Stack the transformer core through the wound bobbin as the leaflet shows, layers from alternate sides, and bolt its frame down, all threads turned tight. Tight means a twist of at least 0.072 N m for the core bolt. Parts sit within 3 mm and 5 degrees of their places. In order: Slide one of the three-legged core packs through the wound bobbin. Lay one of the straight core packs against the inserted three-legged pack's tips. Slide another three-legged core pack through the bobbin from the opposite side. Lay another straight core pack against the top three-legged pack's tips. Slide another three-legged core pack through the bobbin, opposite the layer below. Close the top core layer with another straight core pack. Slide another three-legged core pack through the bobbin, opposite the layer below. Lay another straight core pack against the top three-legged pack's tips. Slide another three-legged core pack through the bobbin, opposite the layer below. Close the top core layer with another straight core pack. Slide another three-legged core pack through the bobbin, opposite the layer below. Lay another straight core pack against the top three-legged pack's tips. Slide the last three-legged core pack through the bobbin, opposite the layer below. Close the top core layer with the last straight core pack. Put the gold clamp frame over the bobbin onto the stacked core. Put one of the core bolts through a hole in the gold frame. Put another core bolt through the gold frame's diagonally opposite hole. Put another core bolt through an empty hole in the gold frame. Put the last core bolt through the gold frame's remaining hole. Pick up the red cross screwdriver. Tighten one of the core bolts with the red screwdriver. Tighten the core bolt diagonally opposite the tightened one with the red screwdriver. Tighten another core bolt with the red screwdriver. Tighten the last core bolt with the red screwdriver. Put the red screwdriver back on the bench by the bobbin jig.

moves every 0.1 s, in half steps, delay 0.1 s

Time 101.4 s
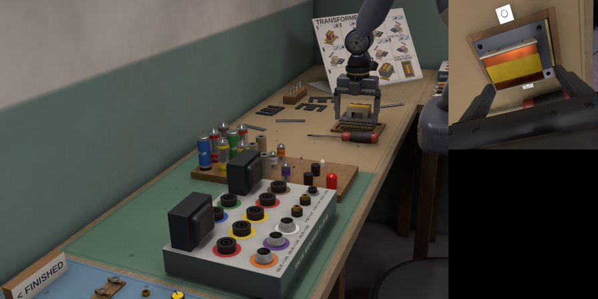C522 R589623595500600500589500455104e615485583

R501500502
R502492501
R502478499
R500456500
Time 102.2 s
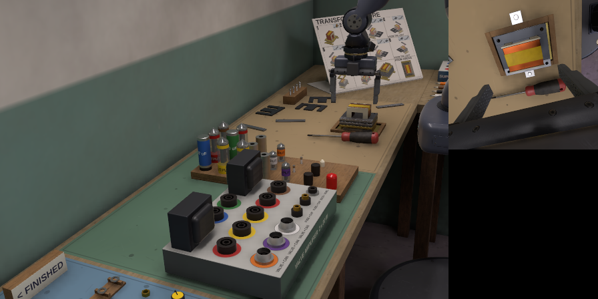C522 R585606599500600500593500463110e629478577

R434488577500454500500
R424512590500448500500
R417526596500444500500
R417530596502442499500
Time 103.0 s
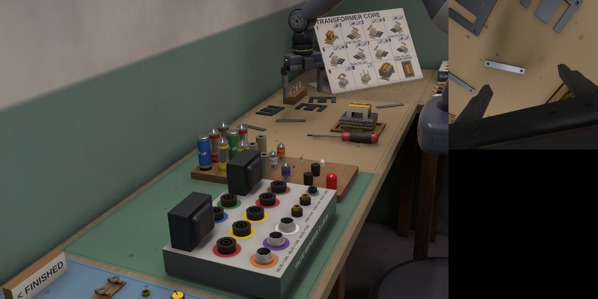C522 R550614638500600499590500543110e603500601

R418530594502442501500
R423528588502446501500
R432524577501452502500
R450518558501462502500
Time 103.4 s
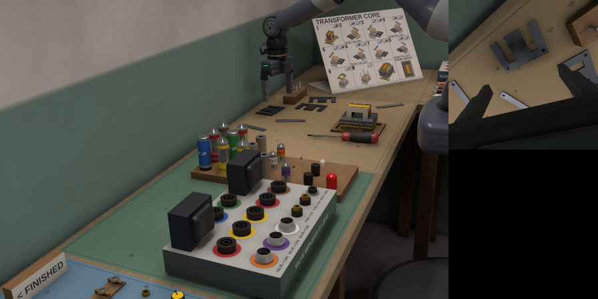C522 R535619654501600500569500572110e595515610

R467512538502476501500
R483504519502488501500
hold
hold
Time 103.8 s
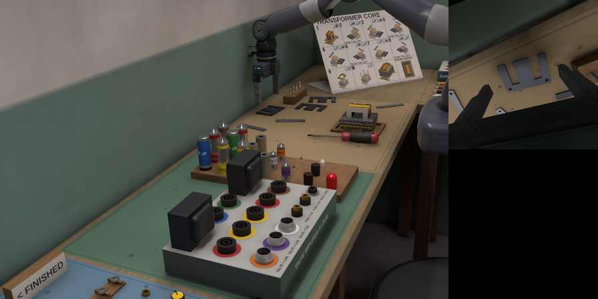C522 R529622662500600500557500582110e590527615

R502498499
hold
R502504499
R502512499
R502526499
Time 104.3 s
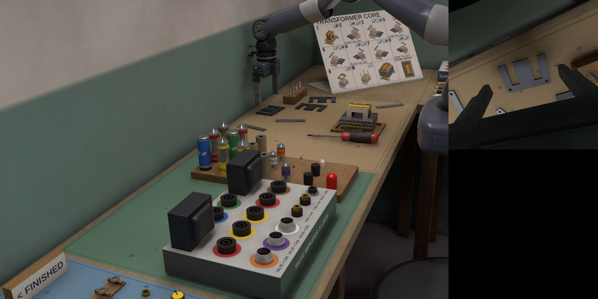C522 R529623662500600500557500582110e590528615

R504540499
R504544499500502500500
R502534499
R502522499
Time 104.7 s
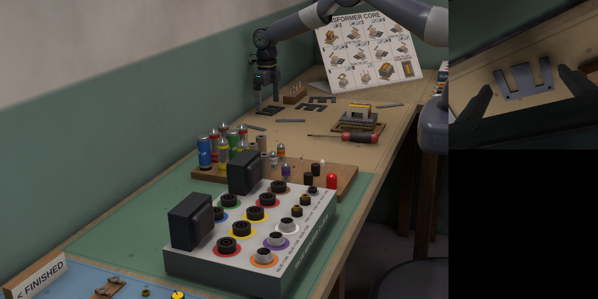C522 R529631662500600500558500582110e589532617

R502510499
R502504499
hold
R502502499500500500476
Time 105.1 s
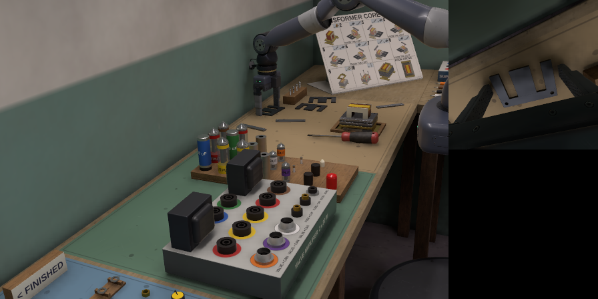C522 R529633662500600500558500582110e588533617

hold
hold
hold
hold
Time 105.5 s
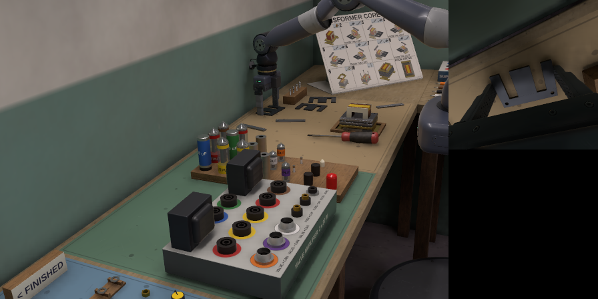C522 R529633662500600500558499582096e588533617

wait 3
R501488498
R503474495
R509450487500506500500
R520434474500514500500
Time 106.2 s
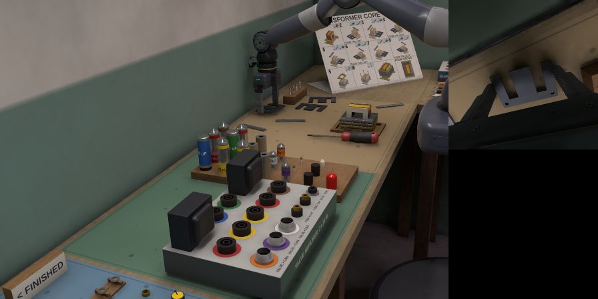C522 R530628661500600500559500581095e589529616

R540440449500528500500
R556458426498540501500
R568470410498550501500
R574472402500554500500
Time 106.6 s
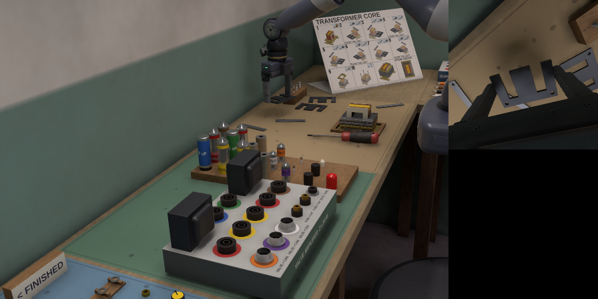C522 R539619649500600500576500565095e595514610

R577474399499556498500
R577474397498556499500
R576476400498556499500
R576476400498554499500
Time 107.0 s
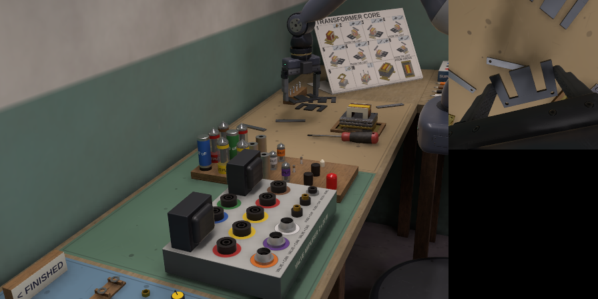C522 R557613624500600501597500523095e608493594

R576474400498554499500
R577474399498556501500
R576476402500556500500
R571482407499552498500
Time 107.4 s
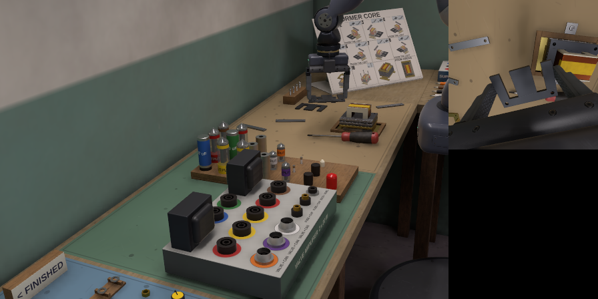C522 R574608603500600501598501482095e621482581

R563502422498544499500
R551524444498536499500
R536550471498524501500
R523566492500512500500
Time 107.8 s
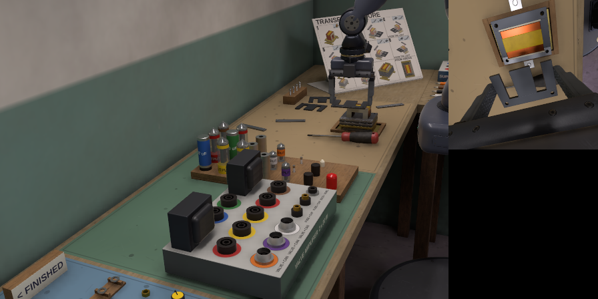C522 R584611591500600500590500457095e626479576

R513556503
R505534505500502500500
R503514503
hold
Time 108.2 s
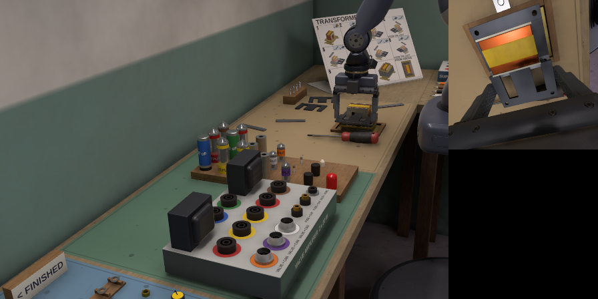C522 R587622591500600500589500454095e616484580

hold
R501498502
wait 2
R503498503
R507500509
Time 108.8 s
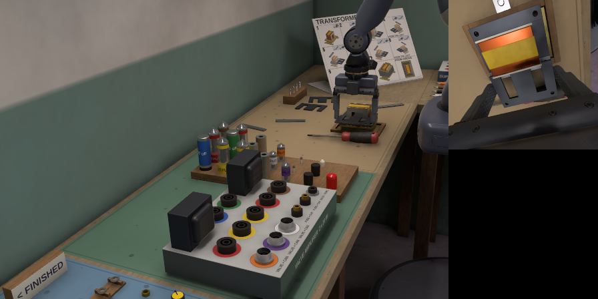C522 R587622591500600500589500454095e616484580

R508500514
R511498518
R516498527
R520498534
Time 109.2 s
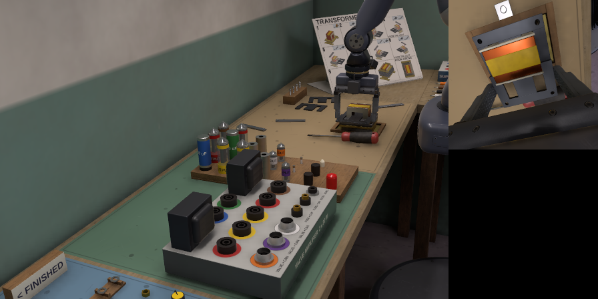C522 R588622594500600500589500454095e617484582

R521498536
R517498532
R513500523
R508500514
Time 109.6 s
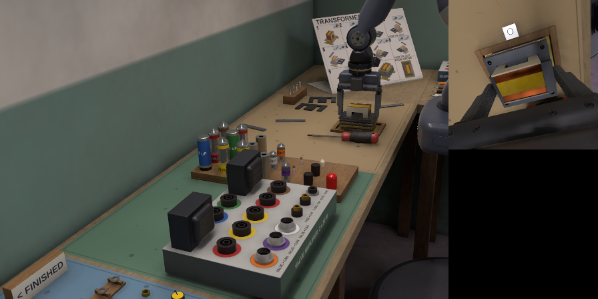C522 R592622601500600500589500454095e619484586

hold
hold
hold
R502500499500500500515
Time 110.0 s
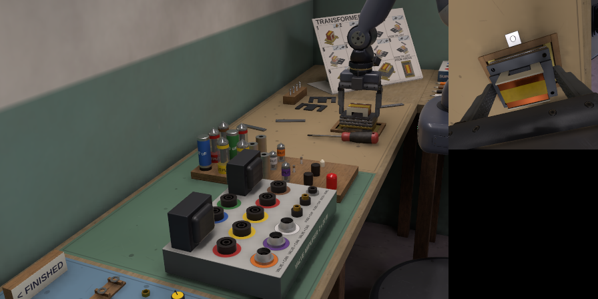C522 R593622603500600500589500454095e619484587

hold
hold
hold
R501492502
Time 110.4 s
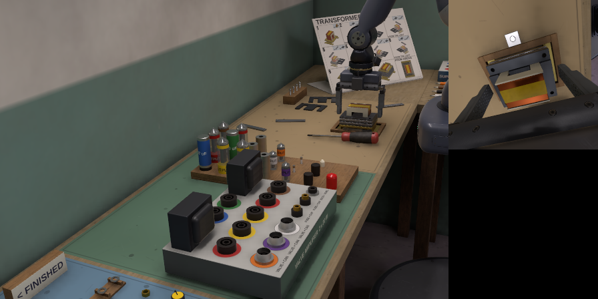C522 R593622603500600500589500454110e619484587

R501482502
R500460500500496500500
R494436500500492500500
R482426503500480500500
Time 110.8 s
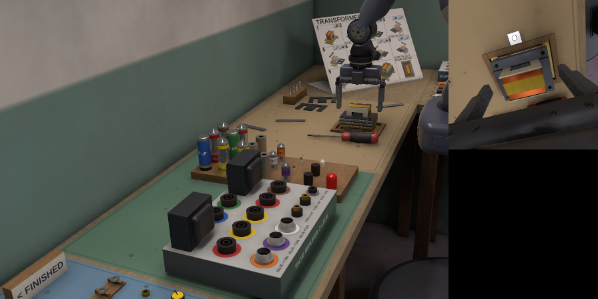C522 R592614603500600500590500456110e626480582

R463432508500460500500
R441454512500438500500
R422484518500418500500
R412506521500406500500
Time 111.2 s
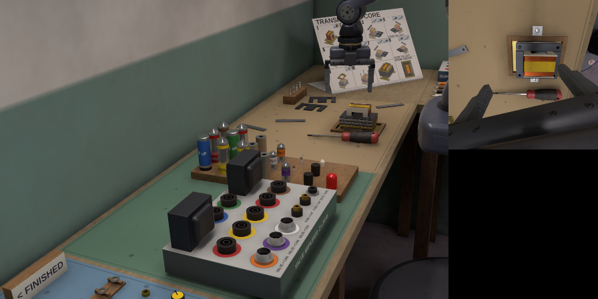C522 R580604605500600500600500499110e627479580

R407520522500402500500
R408526520500402500500
R406526520500400500500
R408524520501400502500
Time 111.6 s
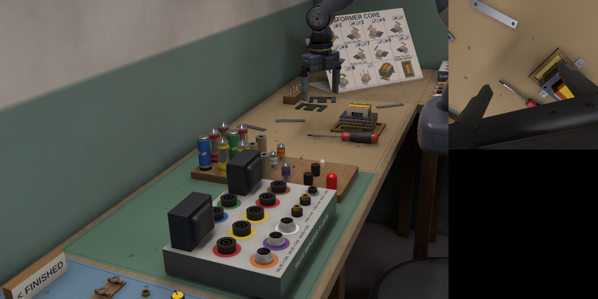C522 R560609610501600500574499567110e611488585

R406526520501400502500
R408526522501402502500
R408526522501400502500
R408524520501400502500
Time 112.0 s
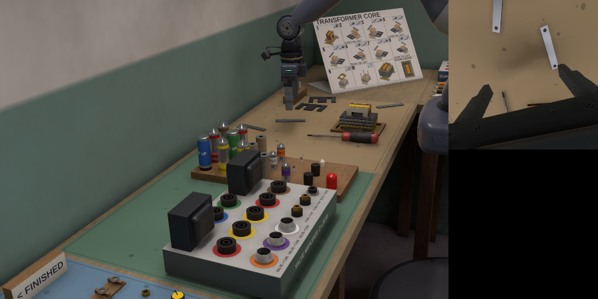C522 R539615614500600500509500600110e597499590

R408524520501400502500
R414522520501406502500
R424520517501416502500
R441516512502436501500
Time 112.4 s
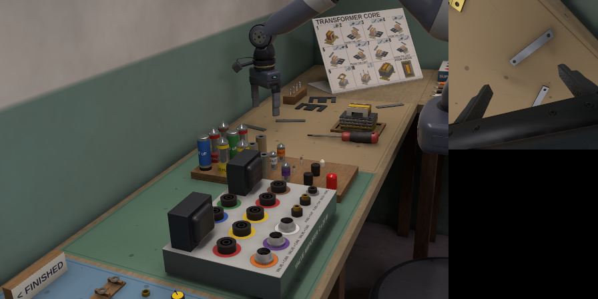C522 R520620618501600499442501582110e585514593

R461510509502458501500
R481504505501476502500
R494500502
hold
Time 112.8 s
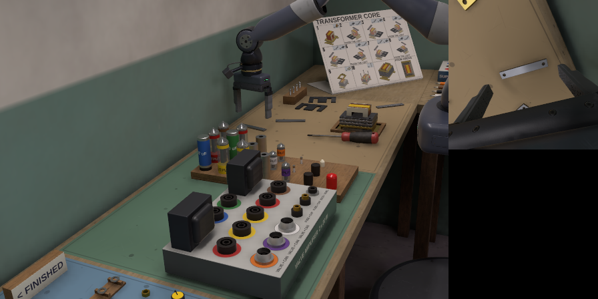C522 R514622619500600500426500568110e582519593

hold
hold
R502508501
R502518501
R503532503
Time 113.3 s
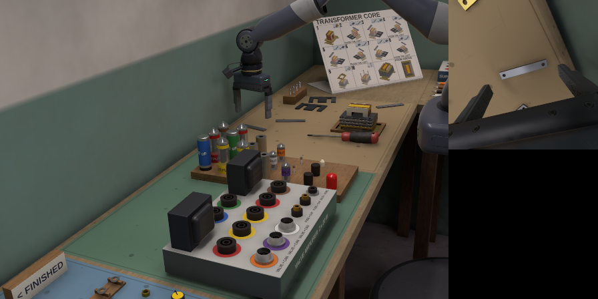C522 R514623619500600500427500568110e582520593

R503542503
R502540501
R502528499
R502516499
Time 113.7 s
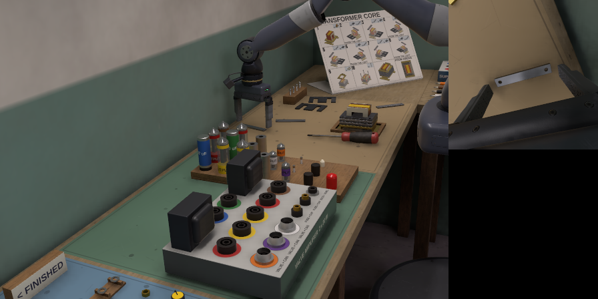C522 R514632619500600500427500568110e580525595

hold
R502502501
R502500501500500500476
hold
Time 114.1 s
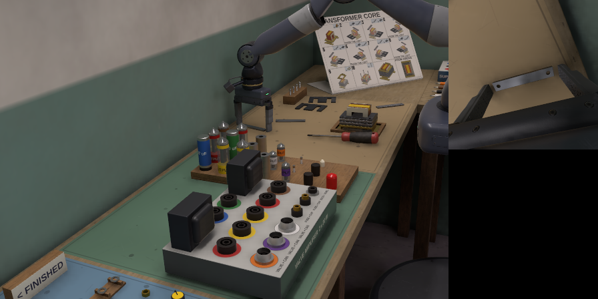C522 R514633619500600500427500568109e579525595

hold
hold
hold
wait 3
R502486499
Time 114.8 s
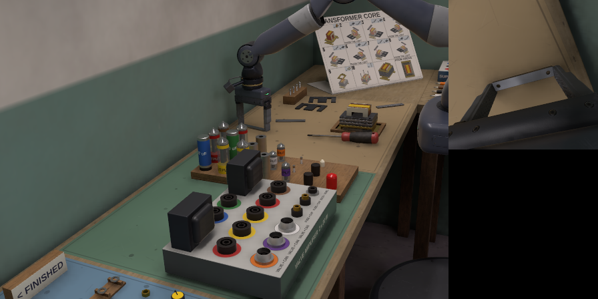C522 R514633619500600500427500568095e579526595

R504470499
R518448499500498500500
R539436497500496500500
R571444494500494500500
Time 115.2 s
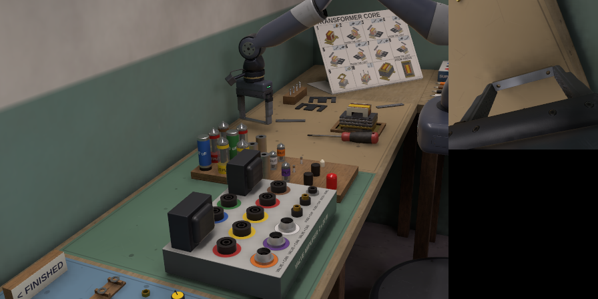C522 R518624619500600500426500567095e584517594

R602460492500490500500
R621468493500488500500
R628470491500488500500
R630472490499490498500
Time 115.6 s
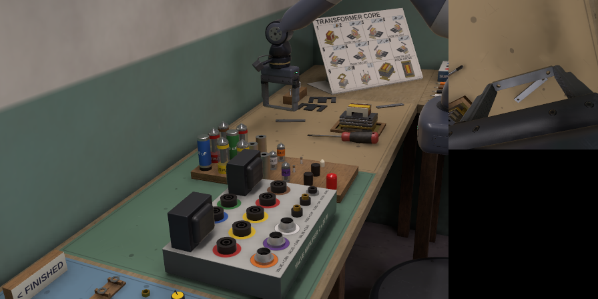C522 R542616618499600500420499561095e599499592

R630474490499490498500
R630474490499488498500
R628474491499488498500
R631472492500488500500
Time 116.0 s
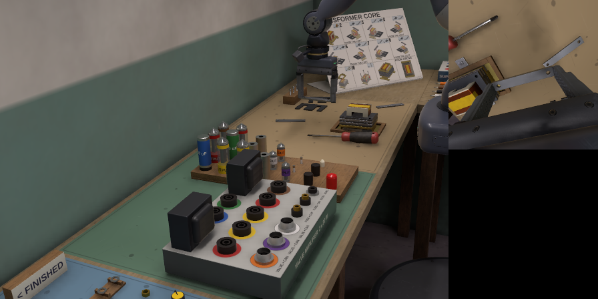C522 R567611616500600500416500555095e612489589

R626476491500488500500
R609490490501490498500
R590508489501492498500
R557536488
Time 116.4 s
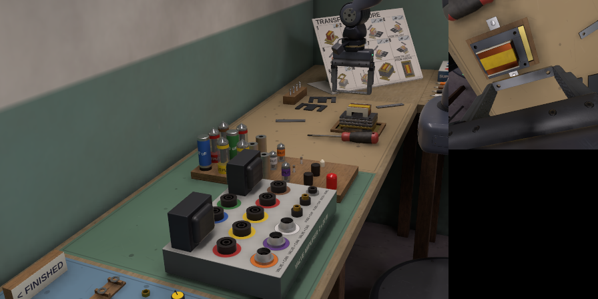C522 R592608614499600500412499548095e629480585

R530558487499498498500
R510554491499498498500
R500536494
R499518496
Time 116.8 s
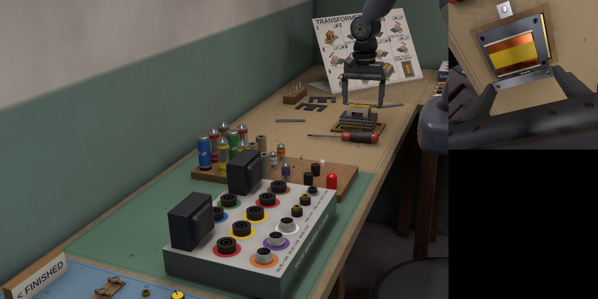C522 R598619612500600500411500546095e625483590

hold
hold
hold
R499504498
R499512496
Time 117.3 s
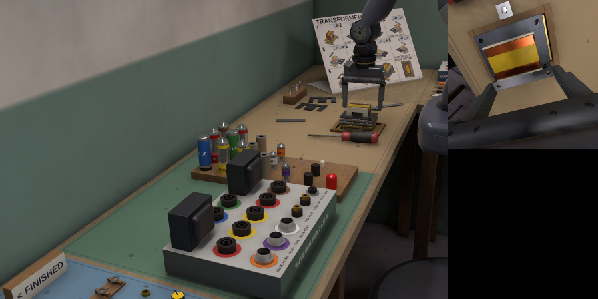C522 R597620611500600500411500546095e624483591

R498512494
R498506494
R499502496
R499500498
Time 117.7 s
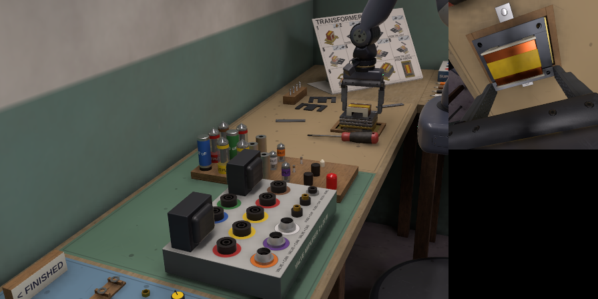C522 R597622610500600500411500546095e622484591

hold
hold
R500498500500500500515
hold
hold
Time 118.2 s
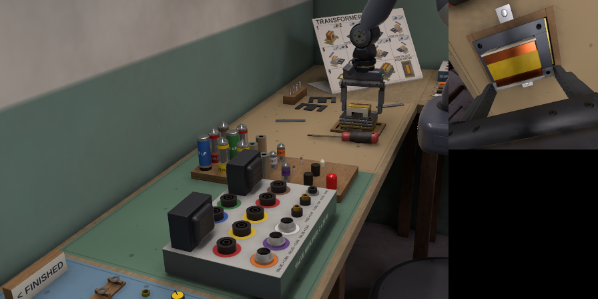C522 R597622610500600500411500546106e622484591

R502500499
R502498499
R502488499
R502474501
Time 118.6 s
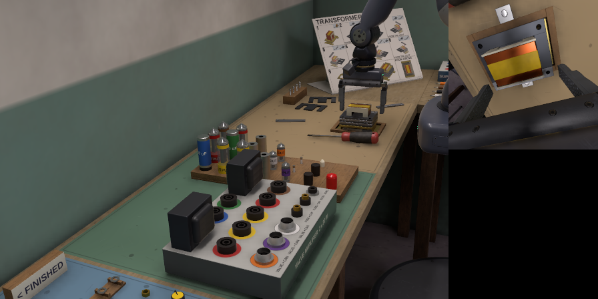C522 R597622610500600500411500546110e622484591

R499454504
R494442510
R484454525
R472480547500502500500
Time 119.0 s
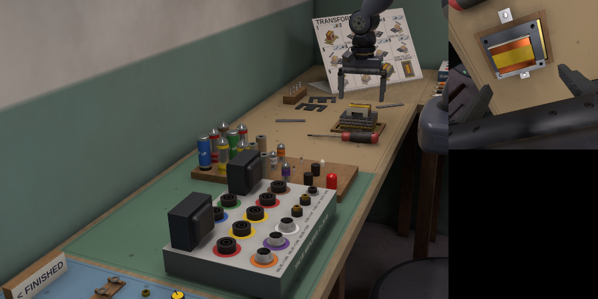C522 R595611613500600500411500546110e630480585

R458504572500504500500
R448518587500504500500
R440526598500504500500
R438528603501504502500
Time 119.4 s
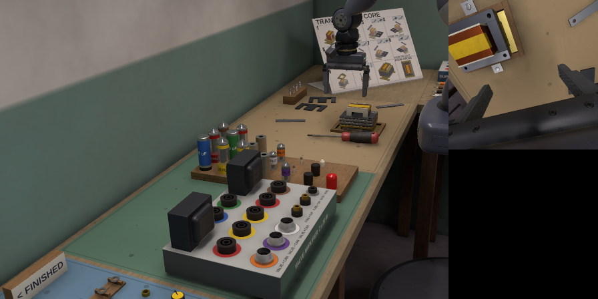C522 R584614631500600500413500549110e621487597

R438526603501504502500
R441524600
R448524589502502499500
R458520572502502499500
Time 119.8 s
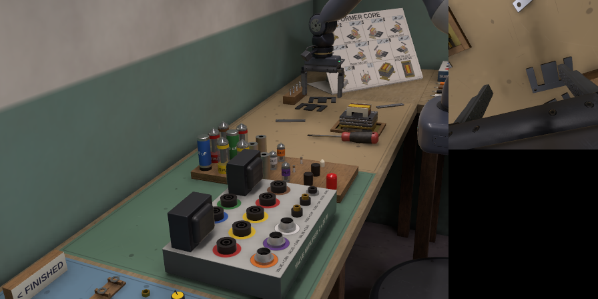C522 R571620652500600500414501551110e612500611

R470512550501502502500
R482506530501502502500
R493502512
hold
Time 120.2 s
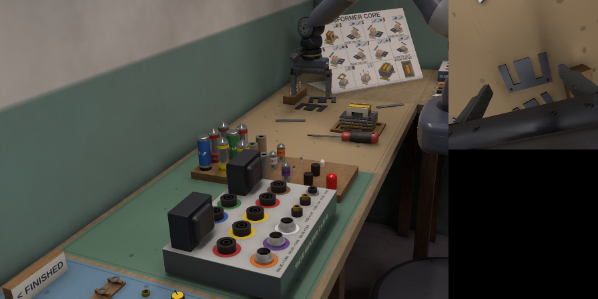C522 R566622660500600499414500552110e609505615

hold
hold
R500498500
R500502500
R502512499
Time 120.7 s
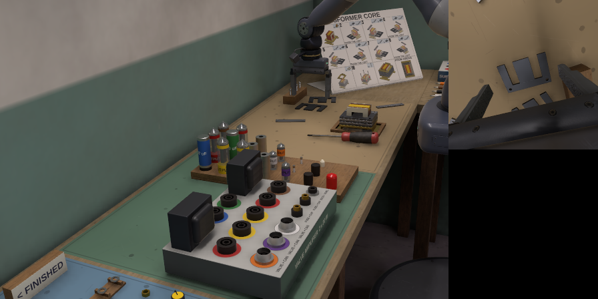C522 R565622660500600500414500552110e609505615

R502526499
R502540499
R500542500
R500534500500498500500
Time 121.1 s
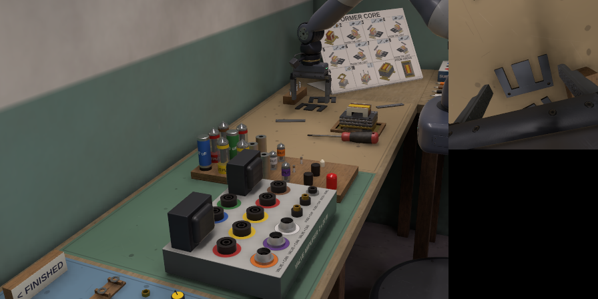C522 R566629660500600500414500552110e606510618

R500520500
R502512499
hold
hold
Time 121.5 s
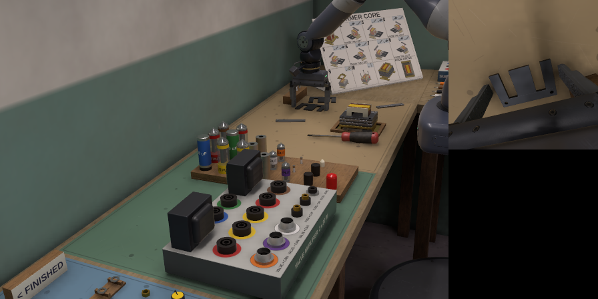C522 R565633660500600500414500551110e605512619

hold
R502500499501500502476
hold
R500500500
hold
